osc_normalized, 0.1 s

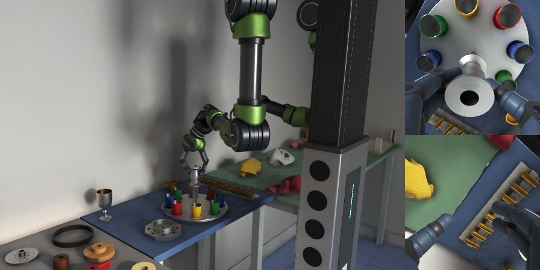R 413 -277 1003, 0 0 -100, -65 76 0, 47, tips 0 -33 146, 12 31 147, -12 31 147. L 407 88 960, -2 -2 -100, 84 55 -3, 24, tips 0 20 144, 12 -21 146, -12 -21 147. Base. Camera -530 1118 1410, 64 -74 -21, -75 -66 1

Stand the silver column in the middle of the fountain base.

[0.000, 0.000, 0.000, 0.000, 0.000, 0.000, 0.25, 0.000, 0.000, 0.000, 0.000, 0.000, 0.000, 0.000, 0.000, 0.000, 0.000, -0.001, -0.056, 0.000, 0.000, 0.000, 0.85, 0.000, 0.000, 0.000, 0.000, 0.000, 0.000, 0.000, 0.000, 0.000, 0.000, 0.000, 0.000]
